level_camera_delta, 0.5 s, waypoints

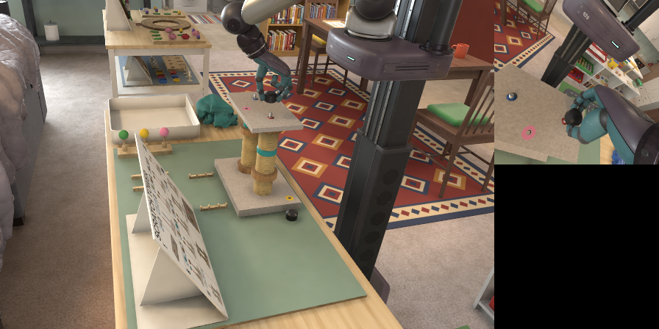R 99 417 1078, 0 100 0, 98 0 20, 28, tips 15 23 124, 24 67 125, 6 66 125, -10 43 56, -22 42 51. Base. Camera 773, 4 51 86, 100 -8 0

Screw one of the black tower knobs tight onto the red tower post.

R505499494500494499486t500509499i499494499m500496499r500500500l500500500 B500500500
